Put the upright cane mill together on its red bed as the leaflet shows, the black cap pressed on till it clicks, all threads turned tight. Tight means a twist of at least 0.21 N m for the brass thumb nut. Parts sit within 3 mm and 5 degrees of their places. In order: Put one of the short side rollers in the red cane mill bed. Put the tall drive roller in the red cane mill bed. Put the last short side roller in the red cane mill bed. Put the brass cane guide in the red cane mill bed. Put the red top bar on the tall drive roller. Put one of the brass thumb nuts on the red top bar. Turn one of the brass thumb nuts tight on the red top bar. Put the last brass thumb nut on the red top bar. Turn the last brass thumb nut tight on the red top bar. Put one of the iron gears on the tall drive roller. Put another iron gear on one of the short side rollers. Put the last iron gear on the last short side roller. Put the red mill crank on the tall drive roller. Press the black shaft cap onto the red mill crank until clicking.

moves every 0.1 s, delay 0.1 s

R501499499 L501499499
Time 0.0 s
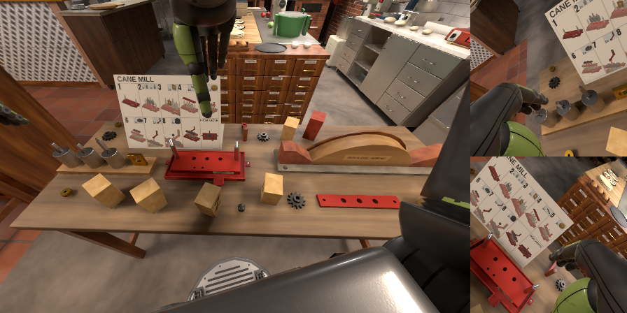C549 R485531313500600500476500597096t515488623i521606624m504606625r487607622l472604602e568493299 L379554309500600500524500403096t515512623i521394624m504394625r487393622l472396602e368556233

hold
Li501500500r500511501l500502501
R502499499 Li502500500m501500500r500542494l502524507
Li502500500m502500500r502563467l506554496
L502498499r503550448l507561468
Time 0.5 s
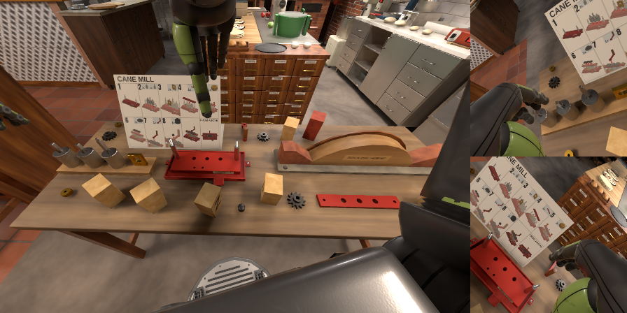C549 R485531313500600500476500597096t515488623i521606624m504606625r487607622l472604602e568493299 L378554309500600500524500403096t515512623i523395624m505394625r487424620l473412608e368556232

Ll505538455
Ll501511465
Ll500500486
Lt500499500i500501500m500501500r500499495l500498494
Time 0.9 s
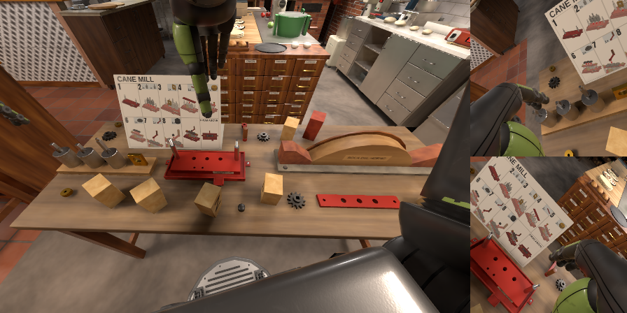C549 R485531313500600500476500597096t515488623i521606624m504606625r487607622l472604602e568493299 L379554309500600500524500403096t515512623i523394624m506394625r490461571l478462564e368556232

L499504504500502500500t500488501i500515501m500512500
L496511511500505500500
L492520518500507500500t500486501i501512500m500512500r500500499
L489526524500510501500t500495500m500505500
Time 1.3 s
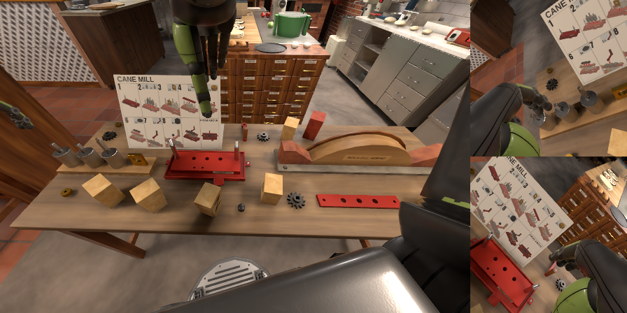C549 R485531313500600500476500597096t515488623i521606624m504606625r487607622l472604602e568493299 L377558312500600499519499402079t515501624i523409625m506405625r490459566l478461560e368557233

L487530528501512501500t500495500m500505500
L487532530501512500500t500495500i500503500m500502500
L486532529500512500500t500488500i499506500m500505499r500500498l500500498
L487532529500512501500t500499500i499500500m500502500r499500500l501500500
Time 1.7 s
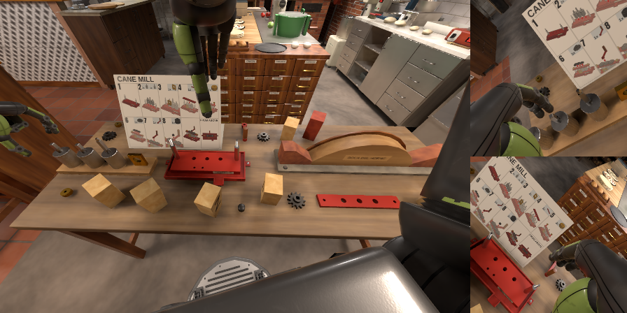C549 R485531313500600500476500597096t515488623i521606624m504606625r487607622l472604602e568493298 L371571325500600499501499400067t515494624i524413625m506410625r490460566l478461560e369563237

L487532529501512501500t500503500i500498500r500500501
L487532529501512501500r500500501l500500501
L487531528501512500500
L488531528501512500500
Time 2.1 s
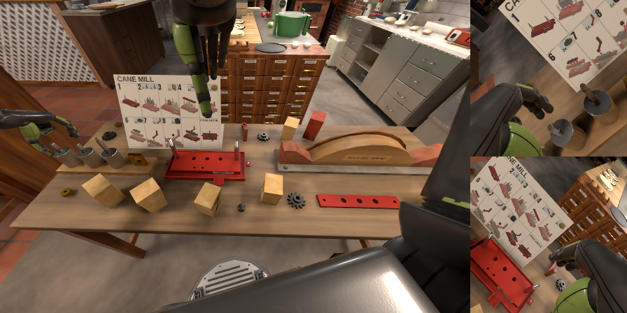C549 R486531313500600500476500597096t515488623i521606624m504606625r487607622l472604602e568493298 L365586338500600499483500402067t515494624i524412625m506412625r490460566l479461560e373568247

L492529520500508501500
L497526509500504501500
L499517502501501501500
L500506499
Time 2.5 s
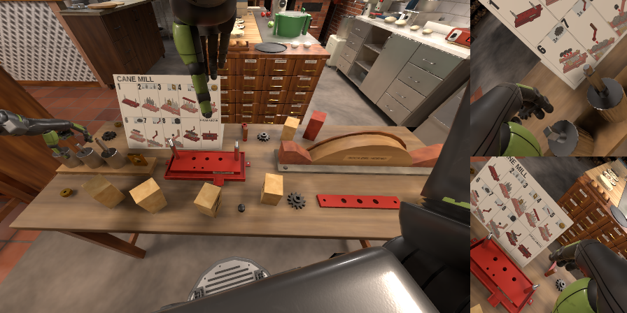C549 R486531313500600500476500597096t515488623i521606624m504606625r487607622l472604602e568493298 L361598345501600499472500404067t515494624i524412625m506412625r490460566l478461560e378570257

hold
hold
hold
hold
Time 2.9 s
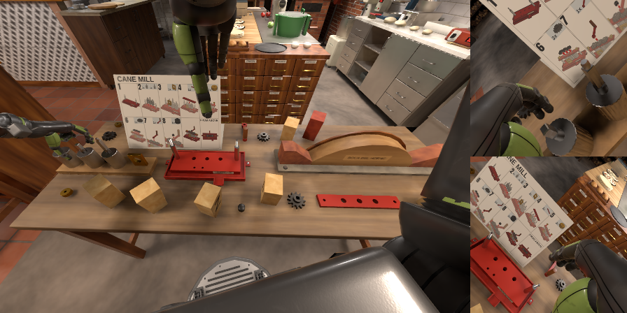C549 R486531313500600500476500597096t515488623i521606624m504606625r487607622l472604602e568493298 L361599346500600500473500404067t515494624i524412625m506412625r490460566l478461560e378571256

hold
L502497499
hold
L502497499
hold
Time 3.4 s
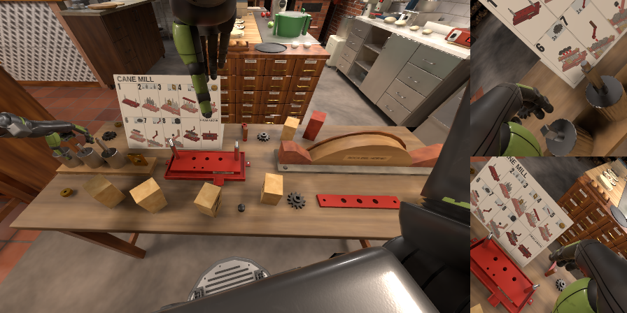C549 R486531313500600500476500597096t515488623i521606624m504606625r487607622l472604602e568493298 L361599346500600500473500404067t515494624i524412625m506412625r490460566l478461560e378571256

hold
hold
Le496492497
L501498499e493485494
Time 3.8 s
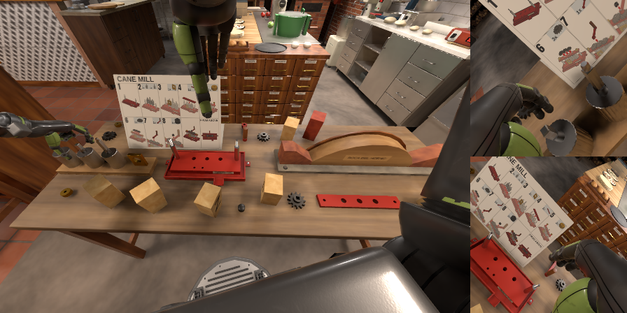C549 R486531313500600500476500597096t515488623i521606624m504606625r487607622l472604602e568493298 L361599346500600500473500404067t515494624i524412625m506412625r490460566l478461560e378571256

Le493483494
L501498499e495486496
L501498500e497488497
Le497487497
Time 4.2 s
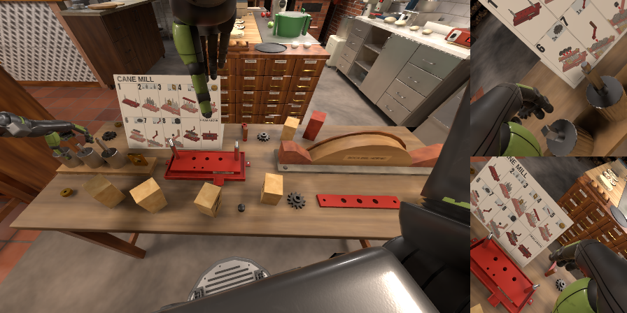C549 R486531313500600500476500597096t515488623i521606624m504606625r487607622l472604602e568493298 L361599346500600500473500404067t515494624i524412625m506412625r490460566l478461560e375565254

Le497485496
L500498499e498486496
L501497499501500501500e497485497
L501498499e497485499
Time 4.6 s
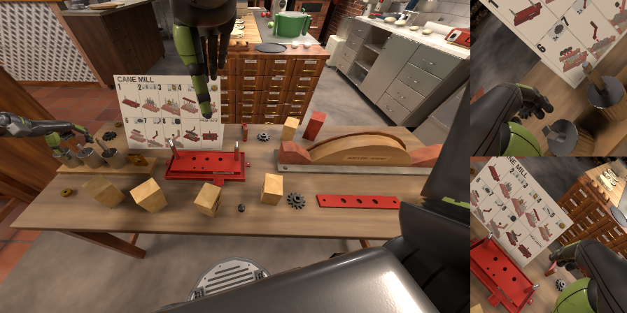C549 R486532313500600500476500597096t515488623i521606624m504606625r487607622l472604602e568493298 L361599346500600500473500404067t515494624i524412625m506412625r490460566l478461560e374559252

L501498499e498485499
Le499487501
Re499498501 L501497499e500486501
Le501485501
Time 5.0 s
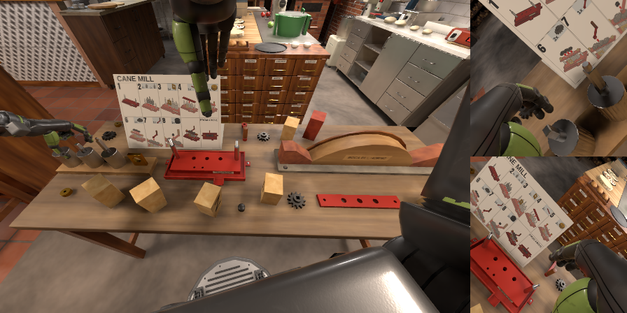C549 R486531313500600500476500597096t515488623i521606624m504606625r487607622l472604602e568493298 L361599346500600500473500404067t515494624i524412625m506412625r490460566l478461560e373552251

Le501486502
Le501488503
hold
L501498499
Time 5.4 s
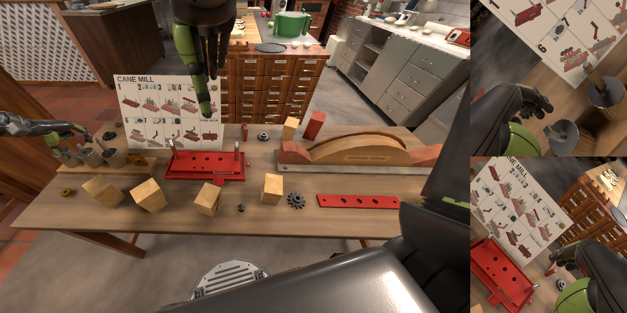C549 R486532313500600500476500597096t515488623i521606624m504606625r487607622l472604602e568493298 L361599345500600500473500404067t515494624i524412625m506412625r490460566l478461560e373546252

hold
hold
L502500500
L503508501
L505517501
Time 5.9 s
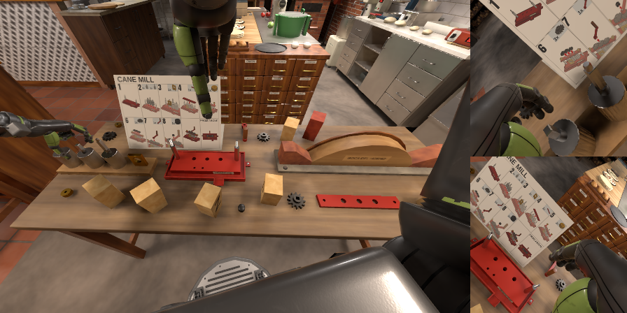C549 R486532313500600500476500597096t515488623i521606624m504606625r487607622l472604602e568493298 L361599346500600500473500404067t515494624i524412625m506412625r490460566l478461560e373546252

L504522500
L502520500
L501512499
hold
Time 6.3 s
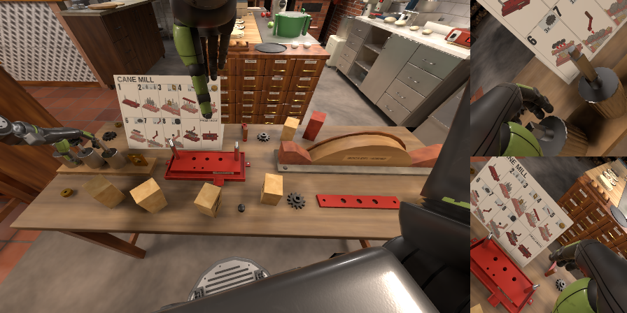C549 R486532313500600500476500597096t515488623i521606624m504606625r487607622l472604602e568493298 L362608346500600500473500404067t515494624i524412625m506412625r490460566l478461560e373550252

hold
hold
Lt500495500i500506500m500505500
hold
Lt500495500i500505500m500505500
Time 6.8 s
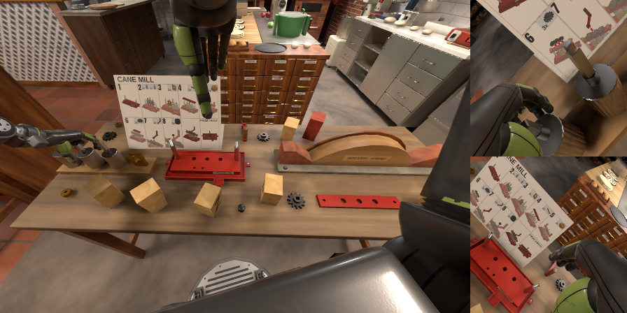C549 R486532313500600500476500597096t515488623i521606624m504606625r487607622l472604602e568493298 L362609346500600500473500404065t515494624i524413625m506413625r490460566l478461560e373550253

Lt500496500i500505500m501505500
Lt500496500i500505500m501505500
Lt500496500i500505500m500505500
Lt500496500i500505500m500505500
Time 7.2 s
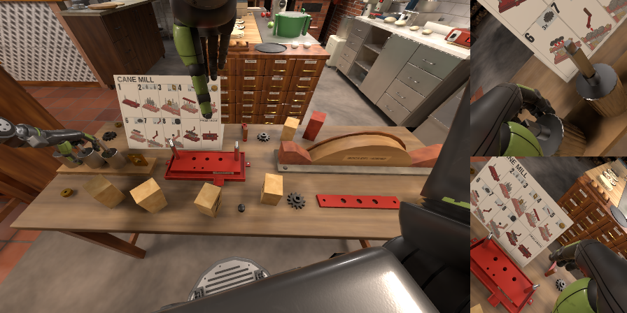C549 R486532313500600500476500597096t515488623i521606624m504606625r487607622l472604602e568493298 L362609346500600500473500404052t515488624i524421625m507420625r490460566l478461560e373550252

Lt500496500i500500501m500505500
Lt500493499i500503500m500504499
Lt502475495i499512498m499511497r500500497l501500498
Lt503460488i498521495m499519494
Lt504457485i498522494m499521492r500500497l501500497
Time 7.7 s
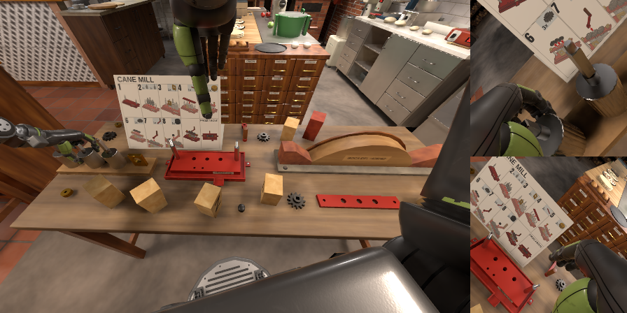C549 R486532313500600500476500597096t515488623i521606624m504606625r487607622l472604602e568493298 L362609346500600500473500404045t515484624i524424626m506424625r490460565l479461559e373550252

Lt504455483i497525493m500523491r500500497
Lr500500497l501500498
Lm500523492r500500497l500500498
Lr500500497l500500498
hold
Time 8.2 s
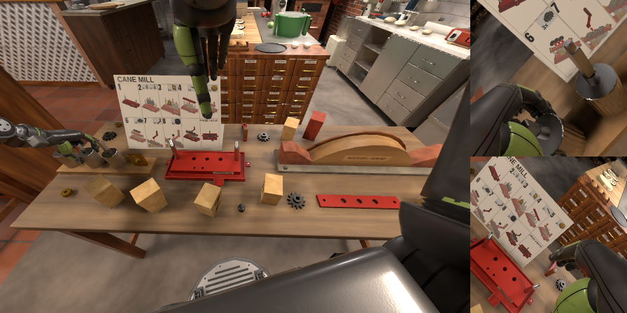C549 R486532313500600500476500597096t515488623i521606624m504606625r487607622l472604602e568493298 L362609346500600500473500404043t515483624i524424625m506424625r490460561l479460555e373550252

R506503502 L501494500r500499497l500499498
R515510507 L502487500
R525518513 L502477500
R534524516 L502465500r499499499l500499498e500486500
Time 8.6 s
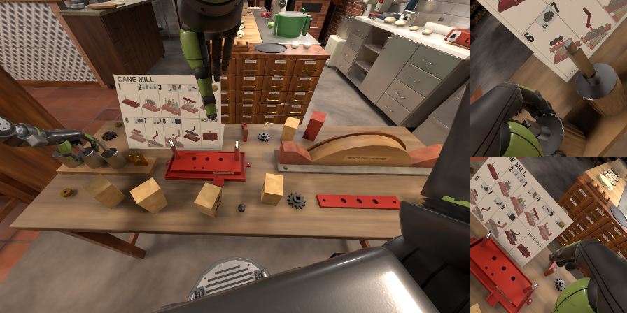C549 R488534315500600500476500597096t515488623i521606624m504606625r487607622l472604602e572494299 L363609346500600499473499404044t515483624i524424625m506424625r490459558l479460553e374550252

R539527518 L503453499e501482500
R539528519 L503448499e502483502
R538529519 L506448496r500499499e501483499
R537529520 L510452491e500481491
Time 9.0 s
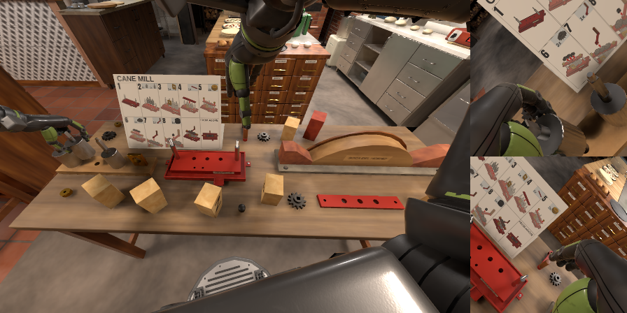C549 R503545323500600500476500597096t515488623i521606624m504606625r487607622l472604602e587505301 L363592346500600500473500404044t515483624i524424625m506424625r490458557l478459551e373543251

R538529520500501500500 L518460484500499500500e496485484
R538528519 L527471477500498500500e493491475
R538528519 L533482472500497500500e492495469
R539529520 L536489471e493499470
